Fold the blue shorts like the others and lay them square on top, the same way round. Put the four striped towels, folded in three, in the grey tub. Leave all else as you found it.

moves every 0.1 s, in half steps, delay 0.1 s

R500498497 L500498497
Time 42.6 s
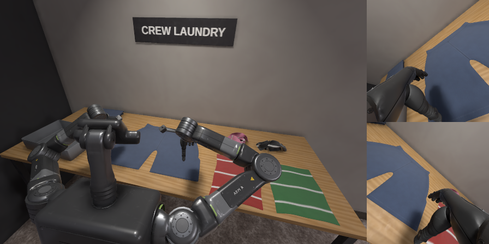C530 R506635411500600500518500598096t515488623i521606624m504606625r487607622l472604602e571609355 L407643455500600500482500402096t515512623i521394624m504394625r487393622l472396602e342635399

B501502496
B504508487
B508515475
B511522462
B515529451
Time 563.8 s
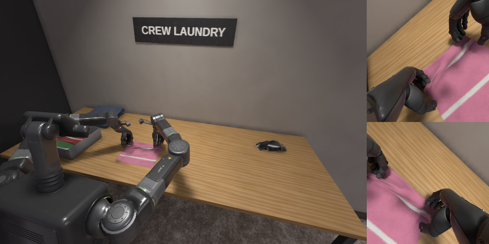C530 R458673472489595471503529596048t515515624i521578625m504578626r487579622l473581609e498622390 L410674473499595469464471411048t515484624i521422625m504422625r487421622l472419609e332611428

R503506518 L500502503
R502508510 L500504500
R500510497 L500506494
R499512486 L499506492
R499508480 L498502490
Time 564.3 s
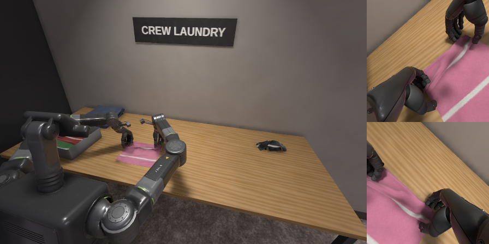C530 R459676475489595471503529596048t515515624i521578625m504578626r487579622l473581609e495623392 L410676473499595469464471411048t515484624i521422625m504422625r487421622l472419609e332612429

R496502478 L498500487
R495498475 L498498487
R495498475 L498498487
R495498475 L496498489
R495498475 L496498489
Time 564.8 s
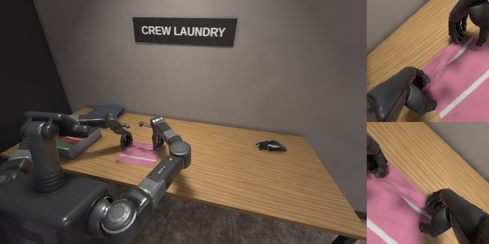C530 R458677469489595472504529596048t515515624i521578625m504578626r487579622l473581609e500624389 L410677470499595469464471411048t515484624i521422625m504422625r487421622l472419609e331612428

R495496475 L498496487
R497498476 L499496489
R497498479 L499498489
R499498483 L499498492
R498498487 L498498493
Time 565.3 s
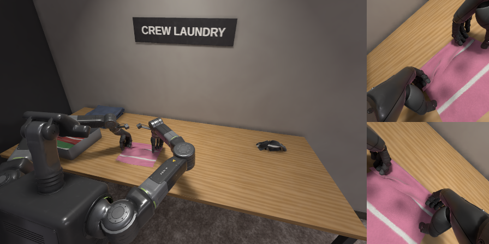C530 R457677464489595472504529596048t515515624i521578625m504578626r487579622l473581609e504623387 L409677468499595469464471411048t515484624i521422625m504422625r487421622l472419609e329612428

R498498490 L500496494
hold
L500498497
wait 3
R498494499
R500492500
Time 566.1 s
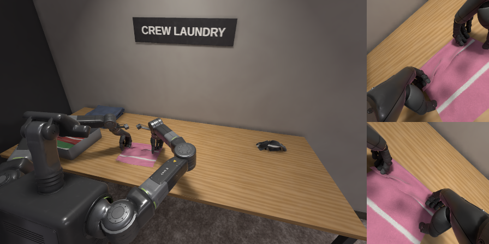C530 R457677462489595472503529596048t515515624i521578625m504578626r487579622l473581609e505623386 L409676468499595469464471411048t515484624i521422625m504422625r487421622l472419609e329612428

R502488504
R503488508
R504490511
R504494514
R505498518 L500498497
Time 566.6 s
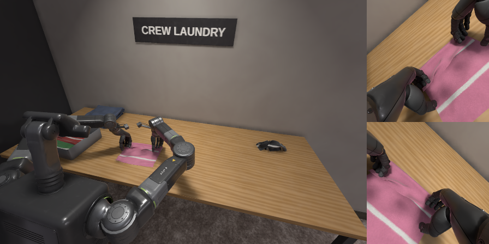C530 R457675465488595472503529596048t515515624i521578625m504578626r487579622l473581609e504622387 L409676468499595469464471411048t515484624i521422625m504422625r487421622l472419609e329612428

R504500520 L500498494
R501504511 L498498493
R499508502 L498496493
R499508492 L499496492e501492498
R499506486 L499496492
